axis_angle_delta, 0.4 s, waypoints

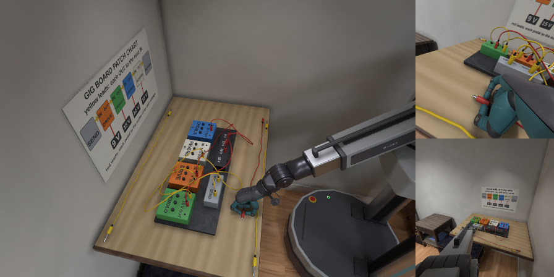R 580 364 2, -5 34 -94, 99 14 0, 0, tips 19 34 101, 22 61 102, 7 33 75, -8 28 68, -17 31 59. Base. Camera 548 820 902, 25 -64 -72, -94 -35 -1

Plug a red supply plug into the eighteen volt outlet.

position: -0.1 0.0 -0.3; rotation: -0.92 0.36 0.15 0.1; gripper: 1.5; thumb: -0.4 -1.1 0.3; index: -0.8 1.0 0.4; middle: -0.1 0.3 1.1; ring: -0.1 0.1 0.9; little: -0.1 0.1 0.9
base: 0.0 0.0 0.0
